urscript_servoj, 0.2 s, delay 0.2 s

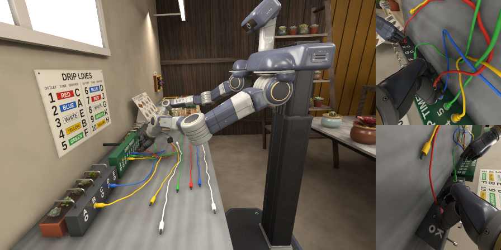R joints 47 66 -76 41 106 -55 -132, 677 -360 34, 67 -13 -74, 0 99 -17, 0, tips 19 35 106, 20 53 109, 7 45 62, -10 42 56, -22 42 51. L joints 6 67 -84 56 53 -42 -54, 659 -38 33, 68 23 -70, 0 95 31, 1, tips 18 -35 106, 19 -56 108, 7 -45 63, -10 -43 56, -22 -42 51. Torso joints 561. Base. Camera 366 846 458, 3 -95 -30, -100 -2 -4
servoj([0.8214, 1.1568, -1.3204, 0.7080, 1.8569, -0.9681, -2.3077]) # right
rq_move(255) # right
set_thumb([0.019, 0.035, 0.106]) # right
set_index([0.020, 0.053, 0.109]) # right
set_middle([0.007, 0.045, 0.062]) # right
set_ring([-0.010, 0.042, 0.056]) # right
set_little([-0.022, 0.042, 0.051]) # right
servoj([0.1113, 1.1627, -1.4664, 0.9740, 0.9301, -0.7244, -0.9397]) # left
rq_move(253) # left
set_thumb([0.018, -0.035, 0.106]) # left
set_index([0.019, -0.056, 0.108]) # left
set_middle([0.007, -0.045, 0.063]) # left
set_ring([-0.010, -0.043, 0.056]) # left
set_little([-0.022, -0.042, 0.051]) # left
set_torso([0.561])
set_base([0.000, 0.000, 0.0000])

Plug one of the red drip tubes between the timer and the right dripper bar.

servoj([0.8105, 1.1590, -1.3153, 0.6901, 1.8617, -0.9685, -2.3171]) # right
rq_move(253) # right
set_thumb([0.019, 0.046, 0.101]) # right
set_index([0.021, 0.041, 0.101]) # right
set_middle([0.007, 0.044, 0.063]) # right
set_ring([-0.011, 0.042, 0.056]) # right
set_little([-0.021, 0.041, 0.051]) # right
servoj([0.1095, 1.1628, -1.4658, 0.9705, 0.9317, -0.7237, -0.9415]) # left
rq_move(255) # left
set_thumb([0.020, -0.046, 0.101]) # left
set_index([0.021, -0.045, 0.101]) # left
